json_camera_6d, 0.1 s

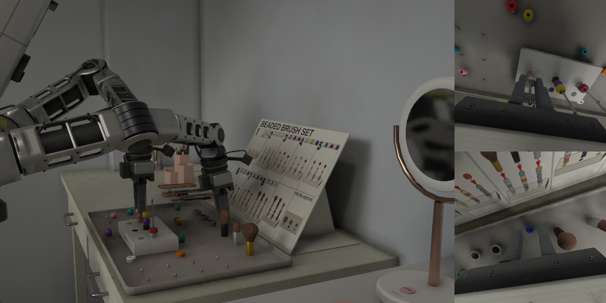R -9 162 1243, 17 96 21, 32 15 -94, 29. L -216 137 1198, 0 99 15, 40 14 -90, 19. Base. Camera 1147, 0 -99 -16
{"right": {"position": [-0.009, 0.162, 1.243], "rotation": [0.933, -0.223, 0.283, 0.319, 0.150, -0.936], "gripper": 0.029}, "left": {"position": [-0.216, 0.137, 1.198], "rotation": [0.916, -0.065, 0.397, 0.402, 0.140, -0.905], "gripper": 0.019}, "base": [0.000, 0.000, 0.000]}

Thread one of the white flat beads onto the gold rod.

{"right": {"position": [-0.009, 0.162, 1.243], "rotation": [0.933, -0.223, 0.283, 0.320, 0.151, -0.935], "gripper": 0.029}, "left": {"position": [-0.216, 0.137, 1.198], "rotation": [0.916, -0.073, 0.396, 0.402, 0.142, -0.904], "gripper": 0.031}, "base": [0.000, 0.000, 0.000]}
